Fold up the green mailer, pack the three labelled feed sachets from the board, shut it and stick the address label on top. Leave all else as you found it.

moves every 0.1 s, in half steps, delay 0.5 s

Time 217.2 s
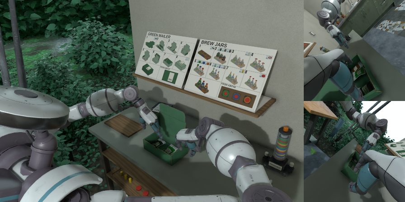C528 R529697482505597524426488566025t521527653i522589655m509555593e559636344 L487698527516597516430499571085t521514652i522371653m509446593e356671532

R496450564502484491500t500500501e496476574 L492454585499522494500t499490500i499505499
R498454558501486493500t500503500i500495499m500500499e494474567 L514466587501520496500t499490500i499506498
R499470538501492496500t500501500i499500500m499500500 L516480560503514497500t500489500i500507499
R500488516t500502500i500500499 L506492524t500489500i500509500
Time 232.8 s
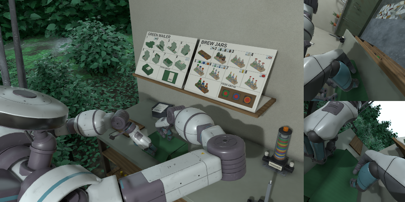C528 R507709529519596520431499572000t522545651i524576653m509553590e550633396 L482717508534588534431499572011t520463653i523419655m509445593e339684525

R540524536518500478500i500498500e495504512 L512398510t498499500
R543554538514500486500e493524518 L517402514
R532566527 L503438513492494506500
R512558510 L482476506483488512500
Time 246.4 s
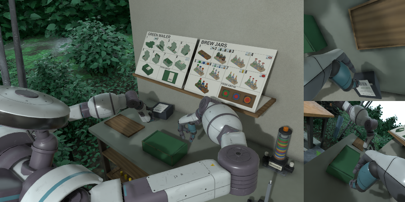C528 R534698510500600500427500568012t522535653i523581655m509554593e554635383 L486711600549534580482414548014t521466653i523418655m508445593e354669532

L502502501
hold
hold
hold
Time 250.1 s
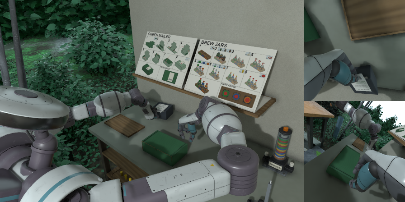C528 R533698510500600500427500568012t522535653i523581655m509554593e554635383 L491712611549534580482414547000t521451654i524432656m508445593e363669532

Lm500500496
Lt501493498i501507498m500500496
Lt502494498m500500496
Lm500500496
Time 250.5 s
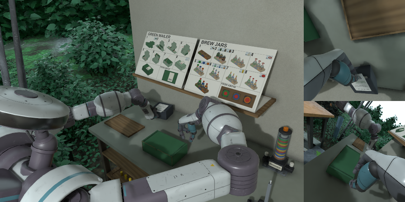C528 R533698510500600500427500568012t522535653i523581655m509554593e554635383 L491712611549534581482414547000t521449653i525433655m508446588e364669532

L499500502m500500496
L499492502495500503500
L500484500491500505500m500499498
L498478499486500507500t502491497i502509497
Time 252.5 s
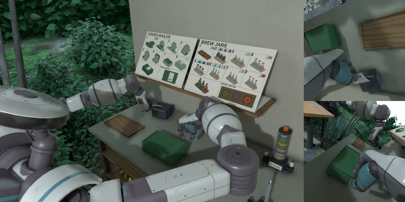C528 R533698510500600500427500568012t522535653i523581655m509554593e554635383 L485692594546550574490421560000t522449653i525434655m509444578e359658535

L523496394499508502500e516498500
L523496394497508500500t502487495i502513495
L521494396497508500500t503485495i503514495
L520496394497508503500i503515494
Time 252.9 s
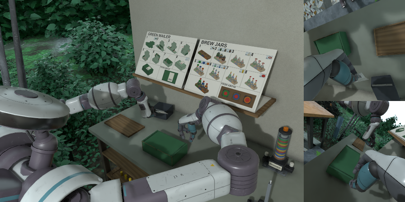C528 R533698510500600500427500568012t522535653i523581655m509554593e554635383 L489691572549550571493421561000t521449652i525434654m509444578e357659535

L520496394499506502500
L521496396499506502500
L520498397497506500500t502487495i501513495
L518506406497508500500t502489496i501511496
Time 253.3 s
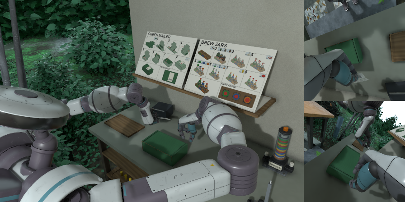C528 R533698510500600500427500568012t522535653i523581655m509554593e554635383 L494690550552551568496421562000t521449652i525434654m509444578e360660535

L515518422499506502500t502490497i501509497
L509516455t502494498i501506498
hold
L500500500t502493498
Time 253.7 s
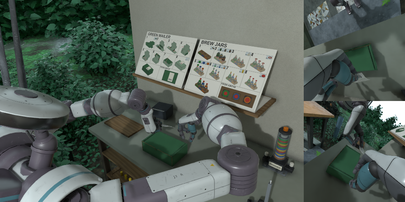C528 R533698510500600500427500568012t522535653i523581655m509554593e554635383 L498689528555552566500422562000t522449653i526434654m509444578e367661534

Lt502493498
R496500502 L500500500i501506498
R484502516 L498506506e493496502
R469504531500498500500 L497512510
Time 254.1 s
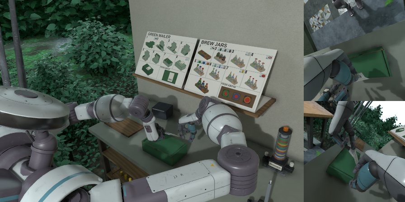C528 R533698510500600500427500568012t522535653i523581655m509554593e554635383 L501692515556552564502422562000t522449653i525434655m509444578e374663533

R461506541 L497518510
R459508544e486498543 L499522504
R461506541500498500500e484494544 L500524500
R460504539 L500522497
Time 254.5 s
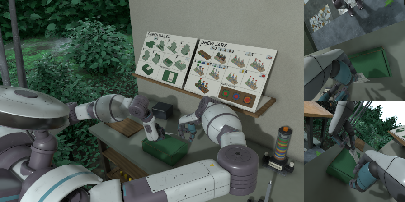C528 R533698510500600500427500568012t522535653i523581655m509554593e554635383 L501692515556553564502422563000t522449653i525434655m509444578e374663532

R462512536 L495522496
R464520535 L492520491
R465528533 L490522490
R467530530 L490522490
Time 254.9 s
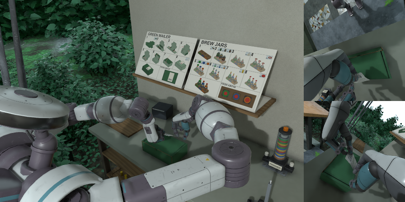C528 R525699518500600500426500568012t522535653i523581655m509554593e552635391 L500696517556553563502422563000t522449653i525434655m509444578e373664533

R479528519e491508521 L490520490
R492526506 L490520490
R500524500 L492522491
R501526498 L494522492
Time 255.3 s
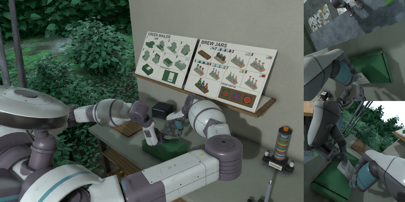C528 R517702526500600499426500567012t522535653i523581655m509554593e549636399 L499700515556553564502422563000t522449653i525434655m509444578e372666532

R500516500 L495514496
hold
Lt503491497i501508497
Lt503490496i501510496
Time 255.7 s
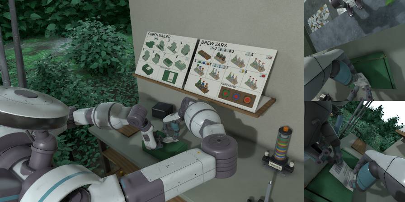C528 R513708529500600499426500567012t522535653i523581655m509554593e546639404 L498704513556553564502422563000t522449653i525434655m509444578e370669532

R501510498t499500500 Lt502492497i501508497
R495502493 Lt501497499i501503499
R489492488 L502496501t500501500i500499500
R486494483t499499500 L502494501
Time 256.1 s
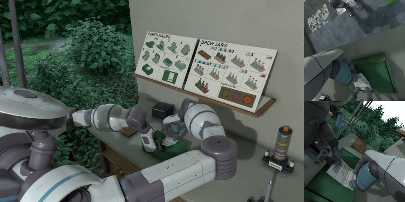C528 R513709529500600500426500567012t522535653i523581655m509554593e546640404 L497707512556553564502422563000t521449653i525433655m509444578e369671531

R486500483 L500492500t500501500i500499500
R490514487t501500500e504498493 L500494500t501501500i500498500
R497520495t501500500 L500494500t501504500i500496500
R500518500 L502496501t500508500i499492500m500502503
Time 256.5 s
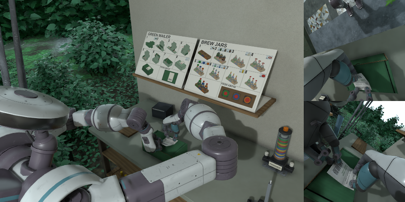C528 R513709528500600500426500567012t521536653i523581655m509554593e547640403 L497707512556553563502422563000t521450653i525433655m509444578e369671531

R500520500 L500496500t500511501i498488500m500501505
Rt501501500 L498496496i498488500m500501510
L495498491i498490500
Rt501502500 L493500486i498494500m500500504
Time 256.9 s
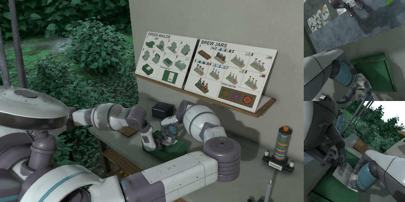C528 R510709526500600500426500567012t521535653i523581655m509554593e548639401 L497705512556553564502422563000t522452653i525430655m509444578e369670531

Rt501502500i499502501 L491500485i499498500m500500503
R503520500500500500500 L490500484i499501500m500500503
Rt500502500 L487500484i500502500
Ri498503501 L487500484i500503499m500499503
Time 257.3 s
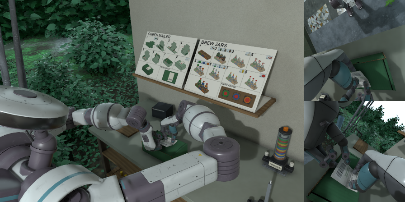C528 R510709526500600500426500567013t521534653i524579654m509554593e548639401 L496704513556553564502422563009t521462653i524419655m509446586e369669532

Rt498502500 L487498481i500504499
Ri498504501 L479498472i500504499
Rt496501500i498505501 L469498462i500504499
Ri498506501 L462498455i500504499
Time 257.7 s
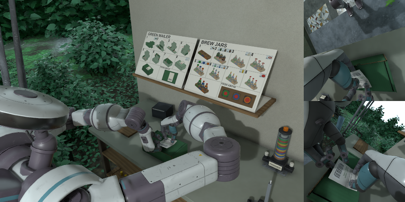C528 R510709525500600500426500567012t523535653i524579655m509554593e548639401 L495705511556552564502422562012t521463654i522415655m509446591e368670531

Rt495499500 L462496455
Rt495498500i498506501 L479500478
Rt496497500 L494504495i500500501
Rt496496500i498506501
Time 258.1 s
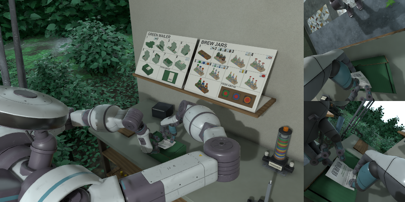C528 R510709525499600500426500567008t524538653i523578655m509554593e548639401 L491705506556552564501422562010t521463654i523419655m509445593e366670531

Ri498507501
Rt497496501 L503502503
Rt498496501
Rt498495501i498508501 L505502504
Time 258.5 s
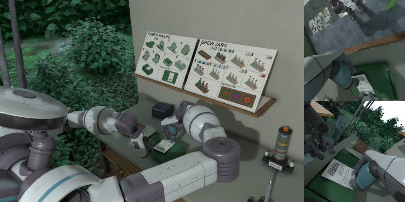C528 R510709525499600500426499567008t522538653i523579655m509554593e548640401 L486704500557552564502422562009t521463654i523422654m509445593e364671531

L506504505
Rt498494501i498508501
hold
Rt499493501i498508501
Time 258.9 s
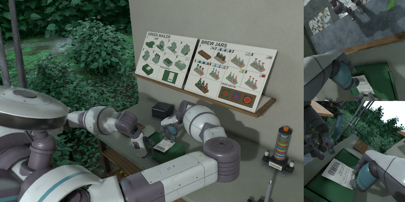C528 R510709525499600500426499567009t520537653i523579655m509554593e548639401 L486704500556553564502422563009t521463654i523421655m509445593e364671531

hold
R503514500498502499500t499492501 L486498514
R497500497498506499500 L455490538
R489494491500508500500t500496501 L429482558500502500500e401470509
R479496485t502507499i501495499m500500499 L417476563e386464507
R480504483t502516497i502485497m500500496 L415474562498502499500
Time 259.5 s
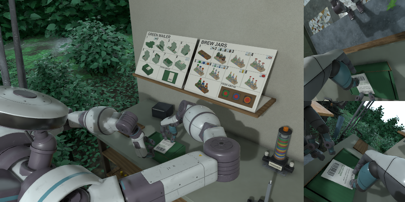C528 R510709525500600500426500567009t521537653i523580654m509554593e548639401 L486704500556553564502422563009t521463654i523421655m509445593e365671531

R489512488t501502500i500497500m500500501 L418476559
R498510493t500499500i500501500m500500502 L418478562500502500500
R499496494t500494501i499505501 L419480563
R495492488t500495501i499504501 L419478563500502500500
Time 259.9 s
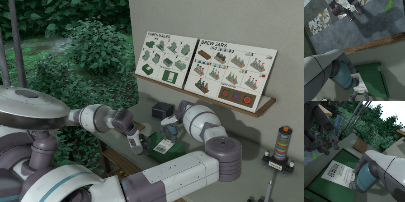C528 R509709525500600500428500569019t520531654i522587655m509554593e549638399 L479702507557553563502422563009t521463654i523421655m509445593e354668532

R486494483 L418478562499502502500
R484504482t500499500e505492488 L432480550
R489514488i500499500 L464488528
R498510496i500499500
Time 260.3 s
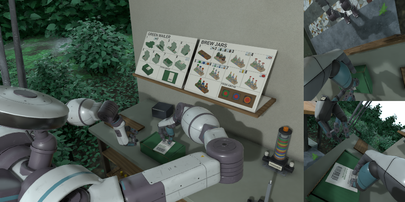C528 R506709522500600500428500570006t521539652i524578654m509554593e549638397 L461697519558552562503422563009t521463654i523421655m509445593e330662531

R502496494 L504504501502500501500
R497492487
R485494480 L500500500
R480504481
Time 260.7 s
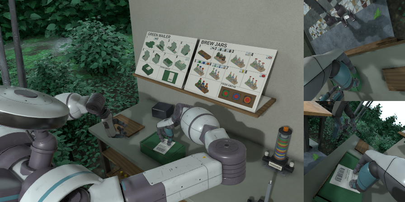C528 R504709519500600500428500570012t521535653i523581655m509554593e550637395 L445692531559553561504423563009t521463654i523421655m509445593e310655525

R488514490
R498512496
R499496494
R495490488e502482494
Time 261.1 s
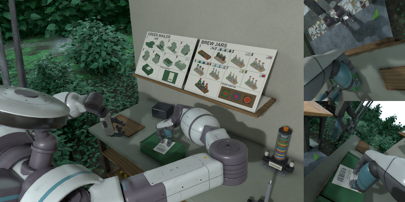C528 R504709517500600500428500570012t521535653i523581655m509554593e551636393 L444692532559553561505422563009t521463654i523421655m509445593e309654525

R487492481e505484488
R484502482 Le499492502
R489516488
R495510496
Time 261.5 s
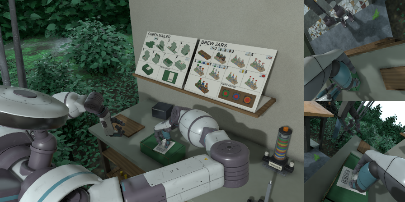C528 R501710515500600500428500570012t521535653i523580655m509554593e552636392 L444692532559553561504422563009t521463654i523421655m509445593e309654525

R498496493
R493488486
R485492480
R483504480
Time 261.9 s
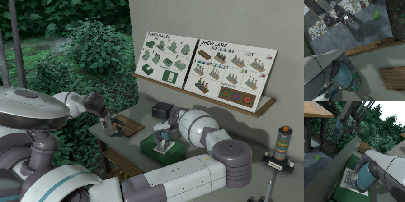C528 R499709511500600500428500570012t521535653i523581655m509554593e552634389 L444692532559553561505422563009t521463654i523421655m509445593e309654525

R490516490
R498516499
hold
Ri500501500
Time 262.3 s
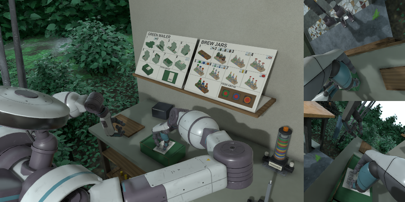C528 R498709510500600500428500570012t521535653i523580655m509554593e553634388 L444692532559553561505422563009t521463654i523421655m509445593e309653525

hold
Ri500502500
hold
R500508500
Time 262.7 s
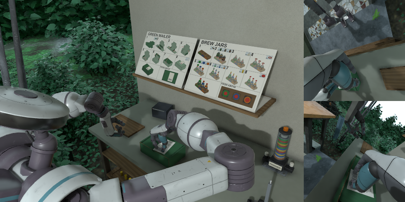C528 R496710507500600500428500570011t521535653i523580655m509554593e553635387 L444692532559553561505422563009t521463654i523421655m509445593e309653525

Rt500500501 L498500499
Ri499502501
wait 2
Rt500499500
R500506500
R500492500e500488500
R504474498
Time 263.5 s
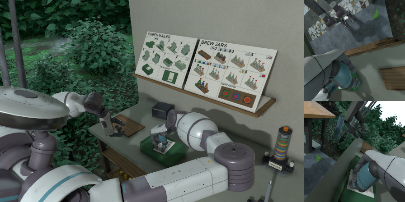C528 R496710507500600500428500570011t521536653i523581655m509554593e553635387 L444692531559553561505422563009t521463654i523421655m509445593e308653525

R521450487
R543438470i500499500
R559442453e514476439
R566456443e515484432
R569468438e514492426 L500500500
R568476434e512500422
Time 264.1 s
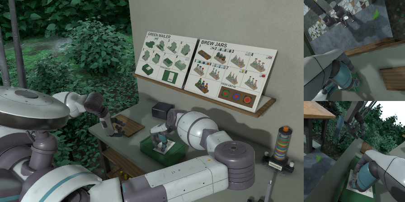C528 R496707507500600500428500570013t521535654i523582655m509554593e554632385 L444692532559553561505422563009t521463654i523421655m509445593e308654525

R569470435e509494427
R566474433e506496430
R566478433e505500429
R565474437e502500432
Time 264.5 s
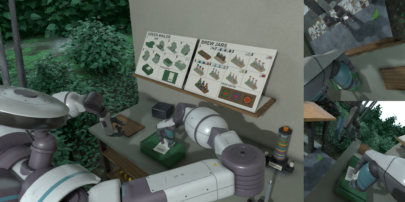C528 R507696499500600501428500570012t521535654i523581655m509554593e556629375 L444692532559553561504422563009t521463654i523421655m509445593e308653525

R544484459e500500459
R518494484e500500484
Re500498500
hold
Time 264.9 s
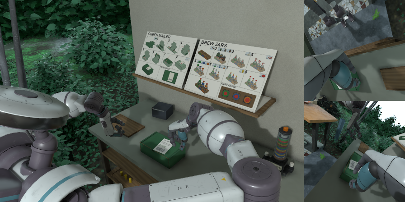C528 R521691485500600500428500570012t521535654i523581655m509554593e559628359 L443692532559553561505422563009t521463654i523421655m509445593e308653525

hold
hold
hold
hold
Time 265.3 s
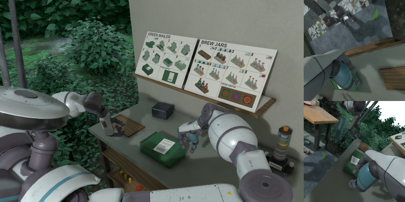C528 R530687476500600500428500570012t521535654i523581655m509554593e559629349 L444692531559553561505422563009t521463654i523421655m509445593e308653525

hold
hold
hold
hold
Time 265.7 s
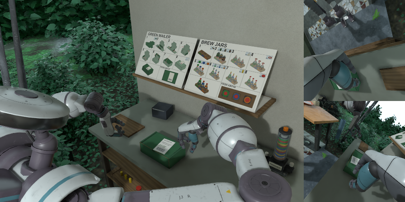C528 R530688477500600500428500570012t521535654i523581655m509554593e559628349 L444692532559553561505422563009t521463654i523421655m509445593e308653525

hold
hold
hold
hold
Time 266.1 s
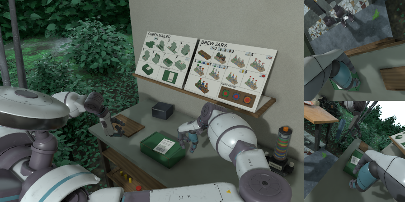C528 R530688477500600500428500570012t521535654i523581655m509554593e559628349 L444692532559553561505422563009t521463654i523421655m509445593e308653525

hold
hold
hold
hold
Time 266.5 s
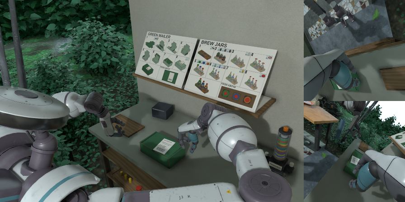C528 R530688477500600500428500570012t521535654i523581655m509554593e559628349 L444692532559553561505422563009t521463654i523421655m509445593e308653525

done
